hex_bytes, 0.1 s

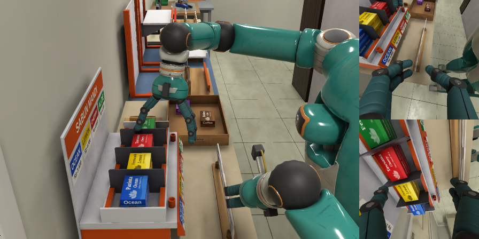R -41 456 801, -12 98 -15, 96 8 -26, 126, tips 0 -74 146, 12 71 147, -12 72 147. L 135 487 583, -11 68 72, 99 -1 15, 26, tips 0 22 145, 12 -21 146, -12 -21 146. Base. Camera 683, 0 47 88, 100 1 0

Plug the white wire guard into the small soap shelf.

9588237B18337AC8A500080080080080080080080080080088B80F8EB7CD7C582FC62800800800800800800800800800800800800
